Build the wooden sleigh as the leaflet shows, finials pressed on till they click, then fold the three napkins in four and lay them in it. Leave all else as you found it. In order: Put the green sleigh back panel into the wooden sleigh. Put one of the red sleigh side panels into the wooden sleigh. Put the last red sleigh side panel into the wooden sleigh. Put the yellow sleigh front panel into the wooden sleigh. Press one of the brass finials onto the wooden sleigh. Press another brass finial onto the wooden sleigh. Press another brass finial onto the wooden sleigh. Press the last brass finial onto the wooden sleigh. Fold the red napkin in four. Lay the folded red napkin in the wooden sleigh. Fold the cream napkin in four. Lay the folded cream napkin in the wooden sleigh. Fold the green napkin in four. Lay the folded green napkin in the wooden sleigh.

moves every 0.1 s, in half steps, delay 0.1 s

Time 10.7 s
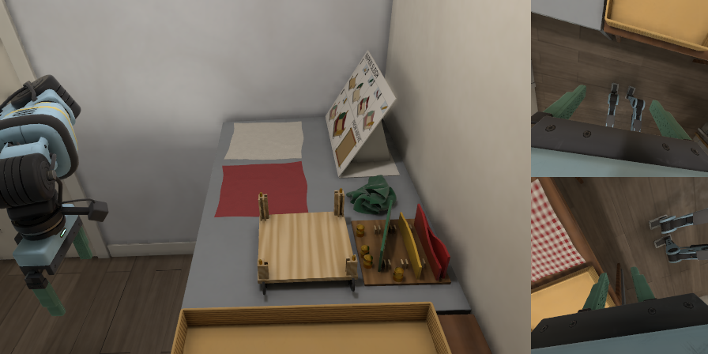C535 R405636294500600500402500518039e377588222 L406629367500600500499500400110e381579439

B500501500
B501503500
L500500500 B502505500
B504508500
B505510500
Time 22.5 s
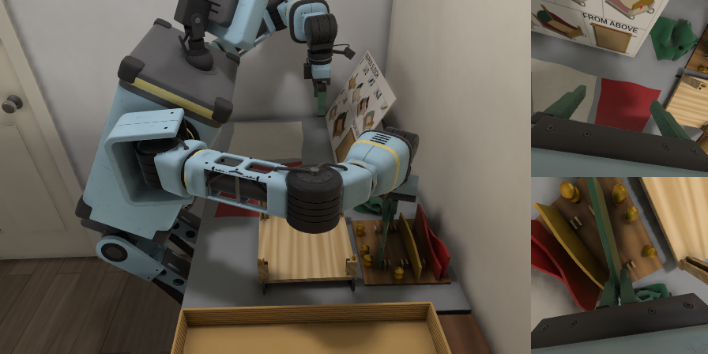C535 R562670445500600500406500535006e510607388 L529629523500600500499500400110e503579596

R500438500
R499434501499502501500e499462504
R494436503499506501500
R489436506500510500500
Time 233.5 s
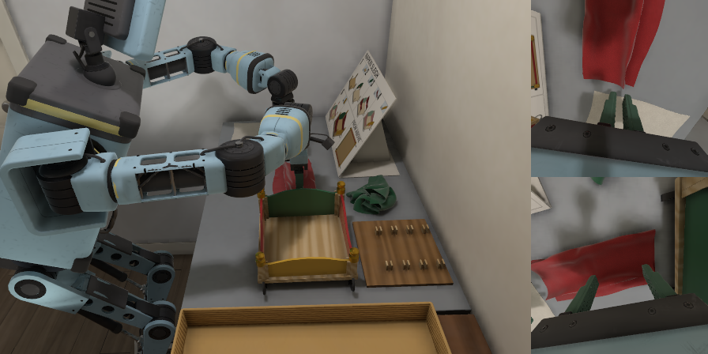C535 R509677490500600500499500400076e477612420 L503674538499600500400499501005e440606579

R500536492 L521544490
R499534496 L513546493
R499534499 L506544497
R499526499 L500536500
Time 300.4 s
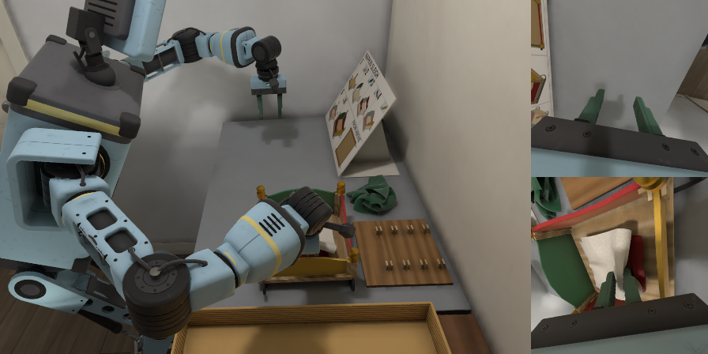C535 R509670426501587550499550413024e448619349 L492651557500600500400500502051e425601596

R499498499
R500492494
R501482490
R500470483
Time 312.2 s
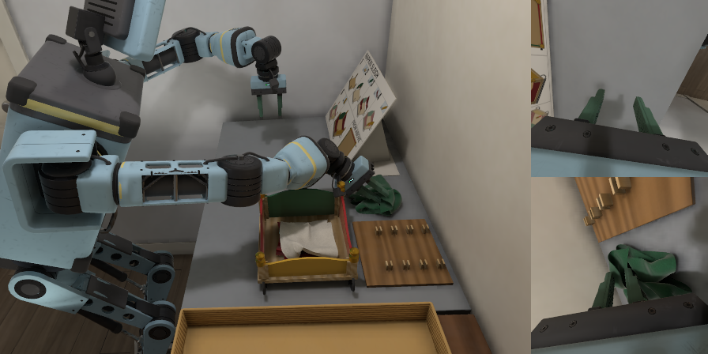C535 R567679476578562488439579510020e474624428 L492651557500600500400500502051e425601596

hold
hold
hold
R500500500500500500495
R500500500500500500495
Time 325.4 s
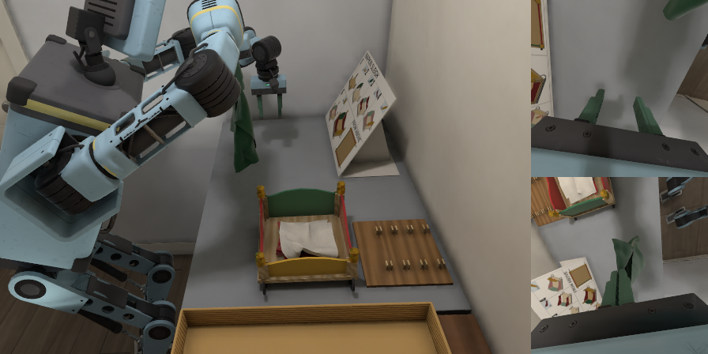C535 R473605505517598500402517502002e465569430 L492651557500600500400500502051e425601596

hold
hold
hold
hold
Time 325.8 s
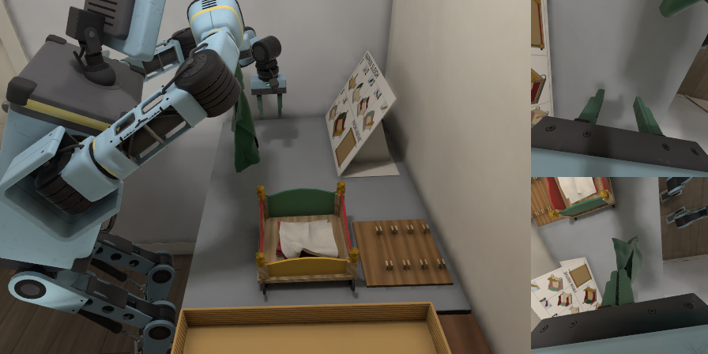C535 R473605505517598500402517502002e465569430 L492651557500600500400500502051e425601596

hold
hold
hold
hold
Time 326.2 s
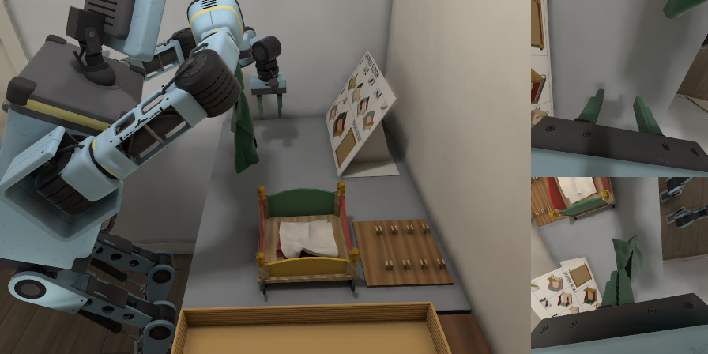C535 R473605505517598500402517502002e465569430 L492651557500600500400500502051e425601596

hold
hold
hold
hold
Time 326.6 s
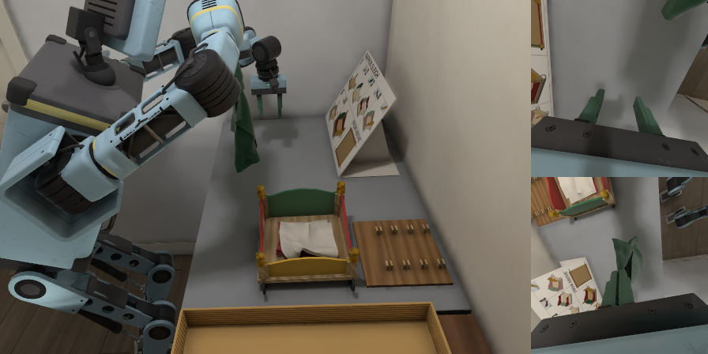C535 R473605505517598500402517502002e465569430 L492651557500600500400500502051e425601596

hold
R500500492
R501500482
R502502469
R502502460
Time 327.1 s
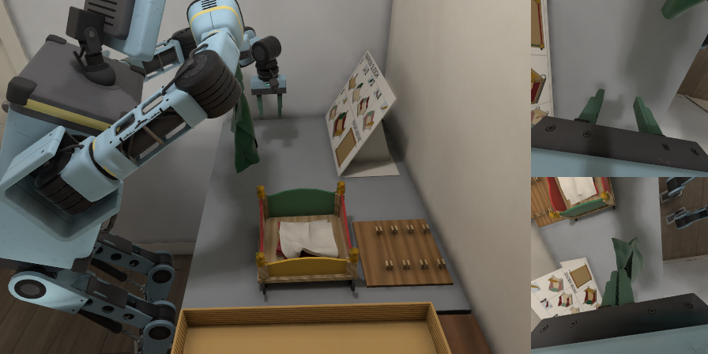C535 R473605503517598500402517502002e466570427 L492651557500600500400500502051e425601596

R505504455
R509506453
R514510455501500499500
R518514456500500497500
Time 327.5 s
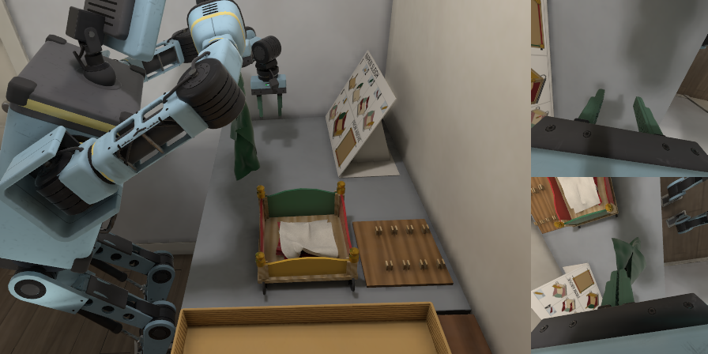C535 R474606493518598500402518502002e468571417 L492651557500600500400500502051e425601596

R525520463
R531526471499500496500
R534530480500500494500
R535532487500500494500
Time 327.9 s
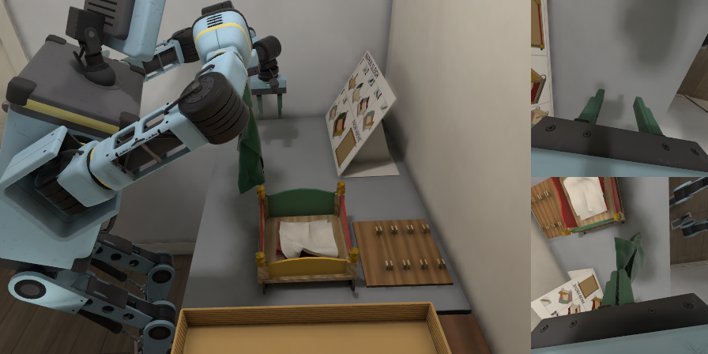C535 R480611486520598500402520502002e470575410 L492651557500600500400500502051e425601596

R537534494500500494500e504510490
R537534497498500493500e506514494
R537534499498500493500e506514497
R535536501500500494500e507518498
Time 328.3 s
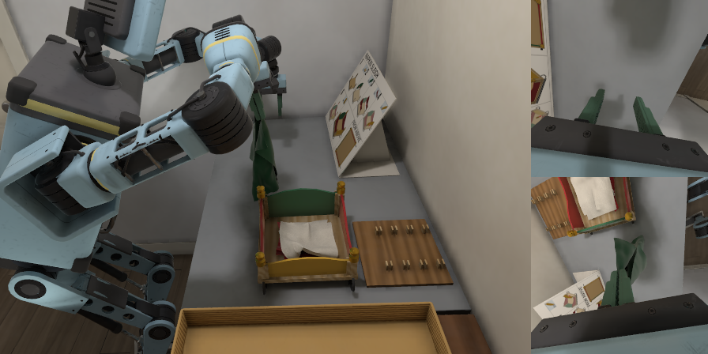C535 R488618484525597499403525502002e472578408 L492651557500600500400500502051e425601596

R535536501500500494500
R534536502501500493500
R534536502501500493500
R534538502498500493500
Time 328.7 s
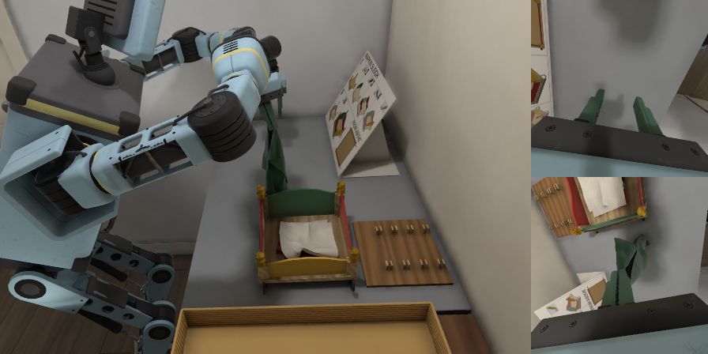C535 R495626485529596500404529502002e473582408 L492651557500600500400500502051e425601596

R534538502498500493500
R533538501501500493500
R533536501501500493500
R533536501500500494500
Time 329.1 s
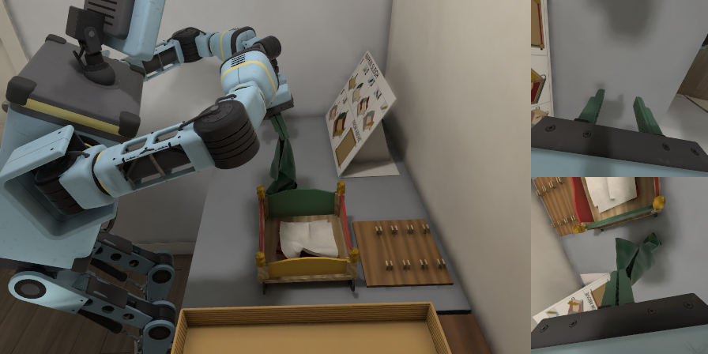C535 R503634485534594500406534502002e474587409 L492651557500600500400500502051e425601596

R533536504500500494500
R533538504500500492500
R534538502500500492500
R534536502501500493500
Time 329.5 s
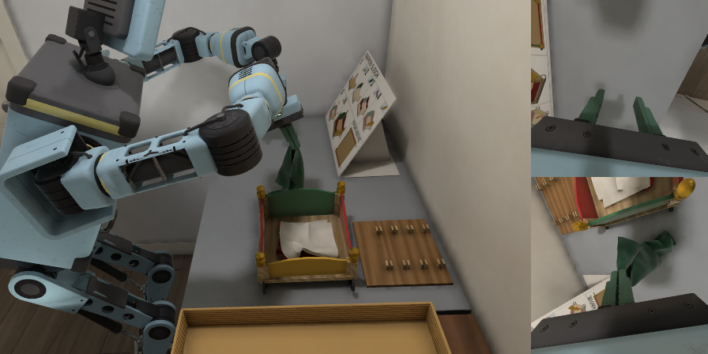C535 R510642486538592499408538502002e475591410 L492651557500600500400500502051e425601596

R534538502500500494500
R534538502498500493500
R533536504500500492500
R533536504501500493500
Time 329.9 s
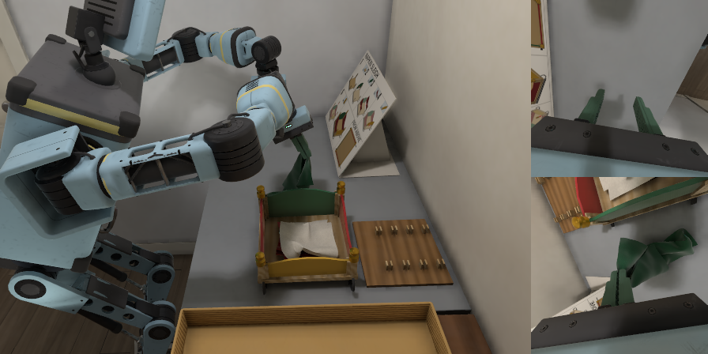C535 R517650486543590499410543502002e476596412 L492651557500600500400500502051e425601596

R533536504501500493500
R533538504498500493500
R533538504498500493500
R533538504501498493500
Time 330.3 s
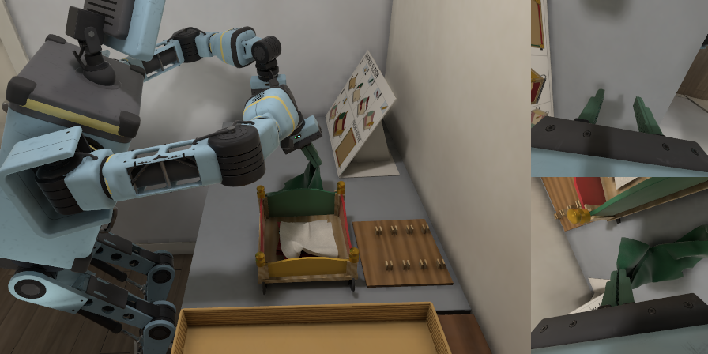C535 R524658487547588499412547502002e477601415 L492651557500600500400500502051e425601596

R533536504501498493500
R534536502500500492500
R535534504500500492500
R535536504500500494500
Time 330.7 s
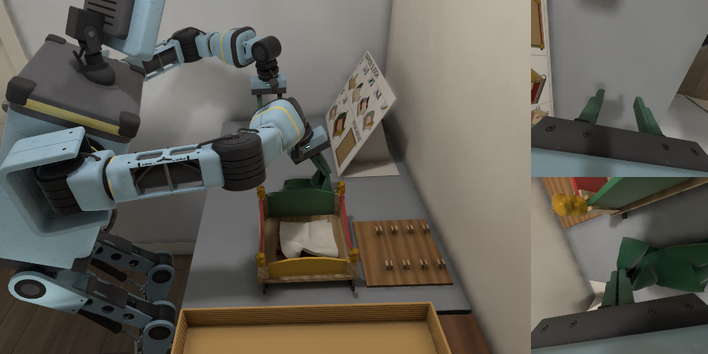C535 R532666488552586499414552501002e477606417 L492651557500600500400500502051e425601596

R535534504500500494500
R537534505501500493500
R537532505500500492500
R537532505498500493500
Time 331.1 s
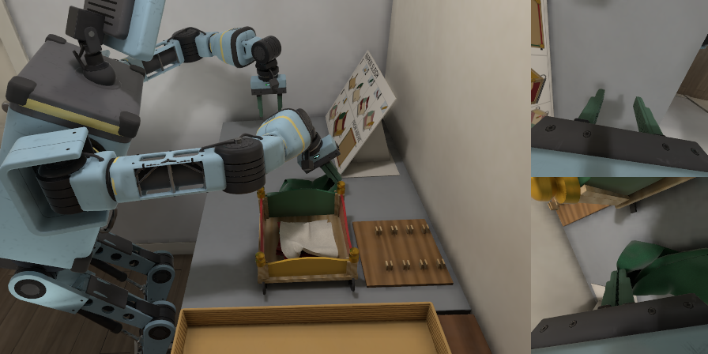C535 R539673489555583499417555501002e476611422 L492651557500600500400500502051e425601596

R537528505500500494500
R534528505500500494500
R527520504500500494500
R518514501501500496500
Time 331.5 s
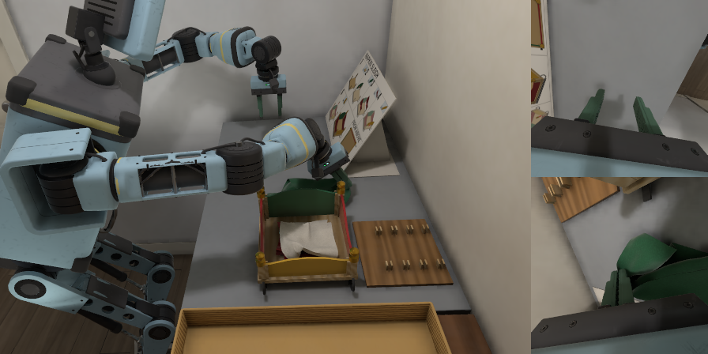C535 R547679490559581499419559501002e475616428 L492651557500600500400500502051e425601596

R510506501
hold
hold
hold
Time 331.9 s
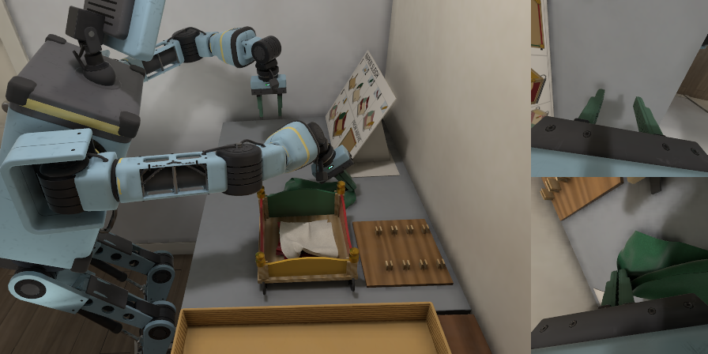C535 R549681490560580499420560502002e475617428 L492651557500600500400500502051e425601596

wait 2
L496502490
L488506478500500500497
L478510462
L472512451500500500496
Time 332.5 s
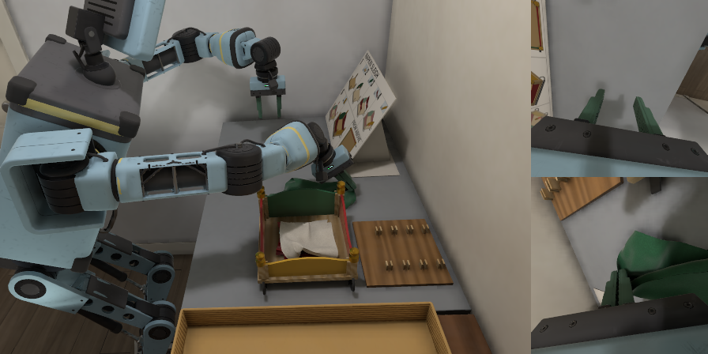C535 R549681490560580499420560502002e475617428 L490652554500600500400500502048e425601596

L471512444
L469514440
L468514438
L468514438500500500496
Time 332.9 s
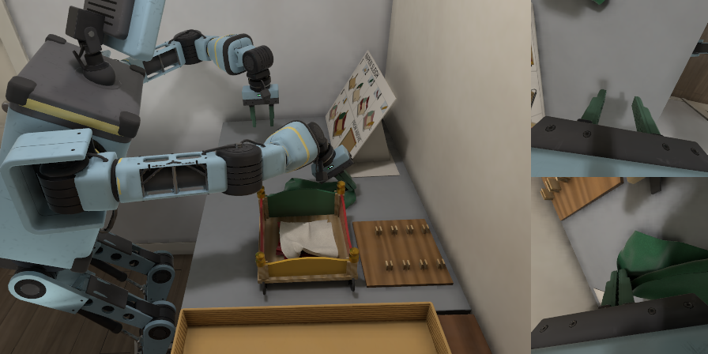C535 R549681490560580499420560502002e475617428 L483655542500600500400500502046e428603594

L467514440e515498484
L467516440
L467514440
L468514441500500500497
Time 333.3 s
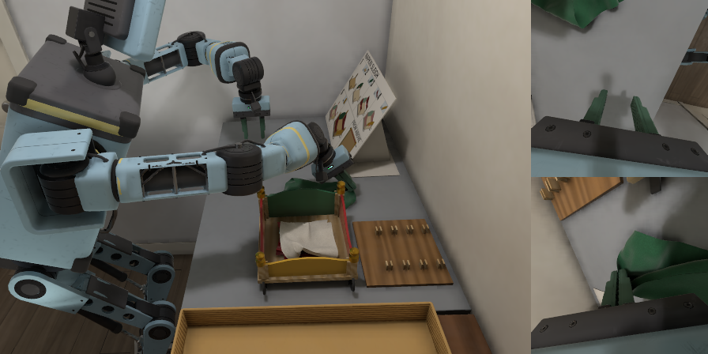C535 R549681490560580499420560502002e475617428 L477658529501600500400501502042e431603590

L470514442
L471514447
L477510458
L485506472
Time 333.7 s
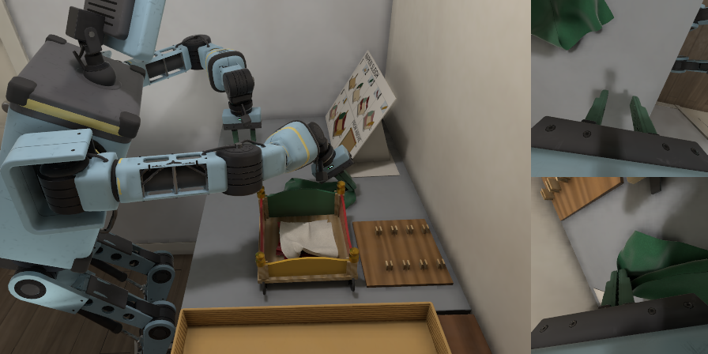C535 R549681490560580499420560502002e475617428 L471661518501600500400501502039e435604586

L493504485
hold
hold
hold
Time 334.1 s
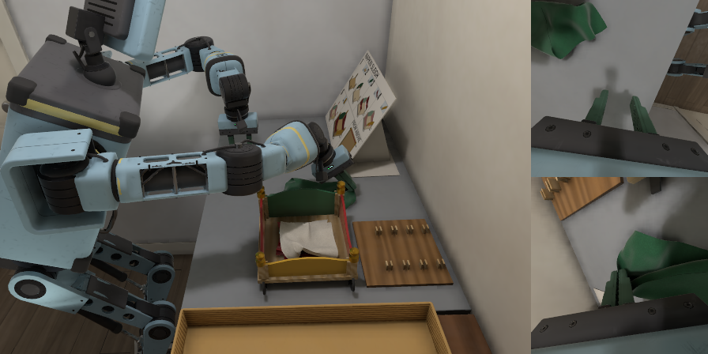C535 R549681490560580499420560502002e475617428 L469662514501600500400501502039e436605584

R500500500500500500528
hold
hold
hold
hold
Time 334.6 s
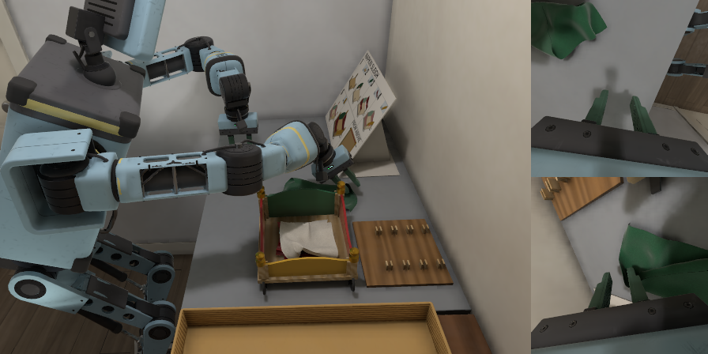C535 R549681490560580499420560502030e475617428 L469662514501600500400501502039e436605584

hold
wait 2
R494488500 L501502496500498500500
R487476499500500503500 L506504491500496500503
R482458496500500506500 L510506487501492501500
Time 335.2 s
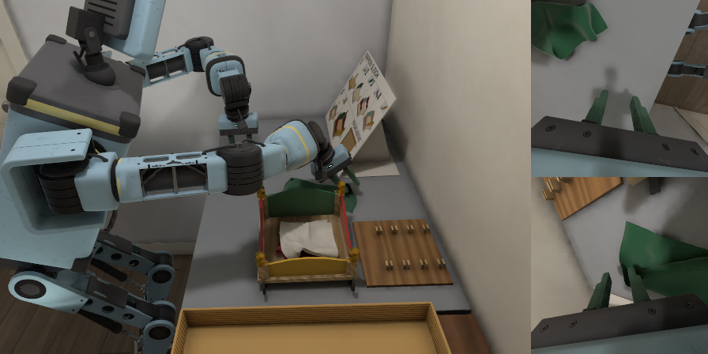C535 R547678490559580499420559502030e475615427 L469662513501600500400501500041e437605583

R476446493500500508503e505456477 L511508483501490501504e512496481
R472436489499500510500 L514510480500490500500
R469432489500500511503 L515508479500490500500
R469432486499500513500 L514510480499490501500
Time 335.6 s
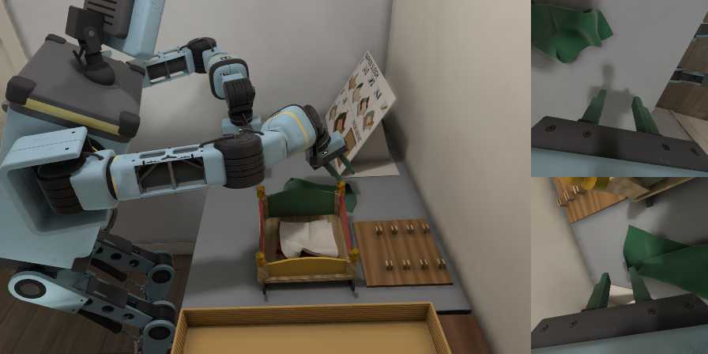C535 R542665488554584499416554501034e477606421 L472664509500600501400500493045e440605579

R471432483500500514500 L512510479500490500505
R471434481500500514500 L514510480500488500500
R471436478500500514504 L514510480500488500500
R468440469499500516500 L514510480500490500500
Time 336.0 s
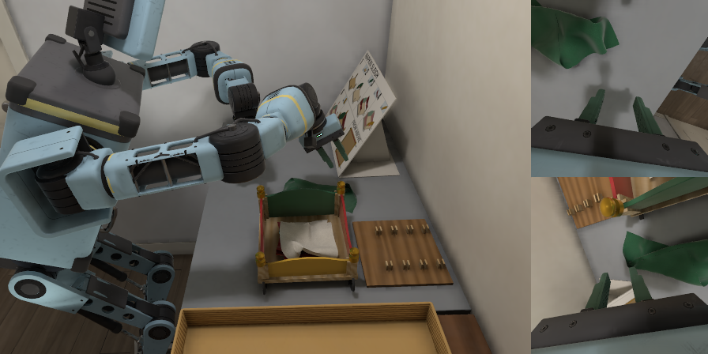C535 R535651484545589500411545501038e476598415 L475666505499600500401499484050e443607574

R468448458500500517500 L514510480500490500505
R467458448500500517500 L515510479500490500500
R467468440500500517500 L515510479500490500500
R467476437500500517500 L514510480499488499500
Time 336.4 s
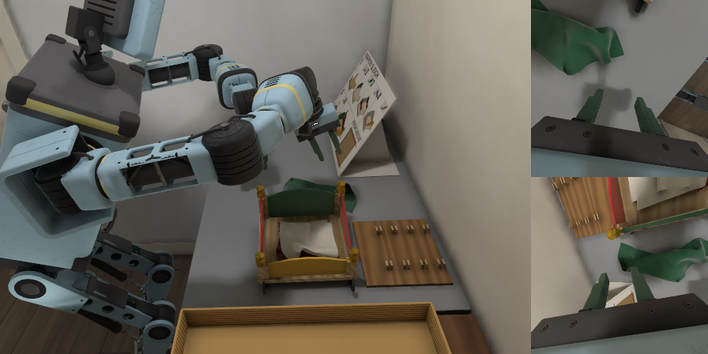C535 R528641474535594500406535501038e475593404 L478668500499600500403499477055e445608569

R467480434499500516500 L514510480499488499504
R468482435500500514500 L515510481500490500500
R472484440500502514500 L512508481501492499500
R480490452500502511500 L508506486501492499500
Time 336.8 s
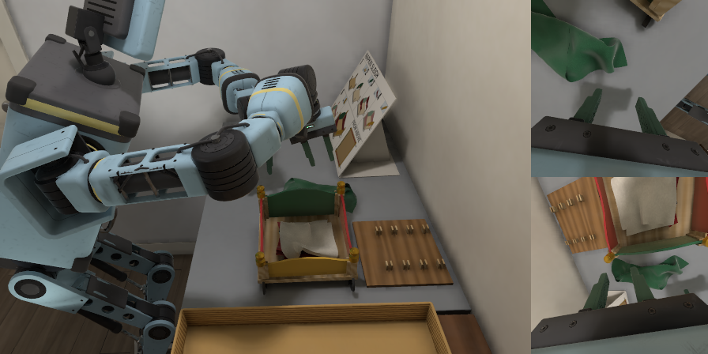C535 R521637460525597500403525501038e473591391 L481670496499600500405500469059e447610565

R485492469500500508500 L507504490500494500500
R491496483
hold
hold
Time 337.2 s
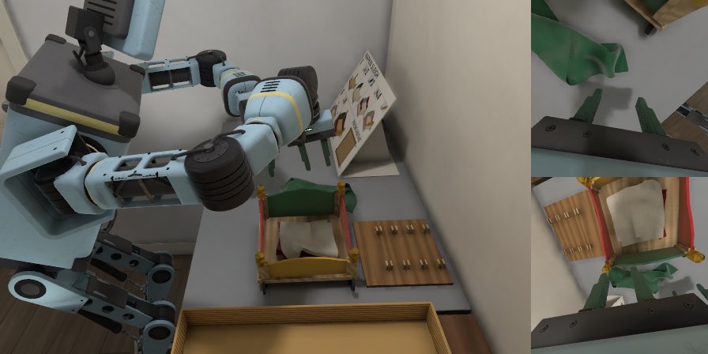C535 R519636456521598500402521501038e472591388 L482671495499600500406500467059e447610563

hold
L499506496
L497512489500500500492e504500490
L496518482
L494520475499500499494
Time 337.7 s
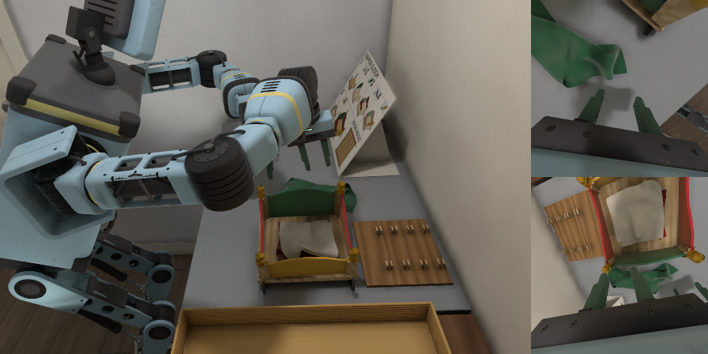C535 R519636456521598500402521501038e472591388 L482673493499600500406500467051e448611561

L494526472
L493528470500500500495
L494532472
L495534476
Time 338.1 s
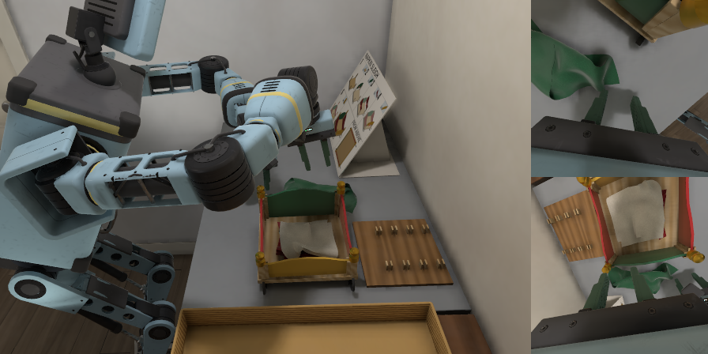C535 R519636456521598500402521501038e472591388 L480679487500600500406500467040e449614557

L500536483
L501534490
L500528494
L500518497
